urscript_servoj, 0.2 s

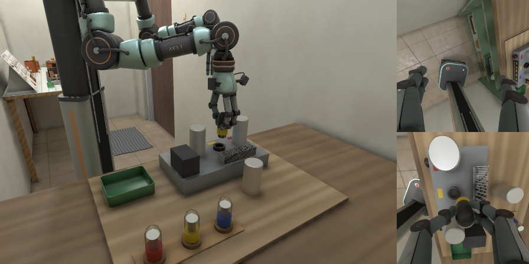R joints 5 8 98 6 -102 56, 452 -289 159, 3 -4 -100, 56 -83 5, 20, tips 0 -19 144, 12 19 146, -12 18 146. L joints -1 20 111 40 -102 113, 416 240 214, 6 -33 -94, 17 -93 34, 126, tips 0 75 145, 12 -74 147, -12 -74 147. Torso joints 922. Base. Camera 421 -950 427, -5 91 -41, 100 6 2
servoj([0.0952, 0.1385, 1.7123, 0.0973, -1.7760, 0.9841]) # right
rq_move(215) # right
set_thumb([0.000, -0.019, 0.144]) # right
set_index([0.012, 0.019, 0.146]) # right
set_middle([-0.012, 0.018, 0.146]) # right
servoj([-0.0188, 0.3414, 1.9427, 0.6964, -1.7825, 1.9671]) # left
rq_move(0) # left
set_thumb([0.000, 0.075, 0.145]) # left
set_index([0.012, -0.074, 0.147]) # left
set_middle([-0.012, -0.074, 0.147]) # left
set_torso([0.922])
set_base([0.000, 0.000, 0.0000])

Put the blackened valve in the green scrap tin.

servoj([0.0741, 0.2897, 1.7701, 0.2542, -1.8088, 1.0211]) # right
rq_move(245) # right
set_thumb([0.000, 0.000, 0.136]) # right
set_index([0.012, 0.002, 0.140]) # right
set_middle([-0.012, 0.002, 0.141]) # right
servoj([-0.0213, 0.3433, 1.9468, 0.6982, -1.7818, 1.9689]) # left
set_base([0.000, 0.000, 0.0001])
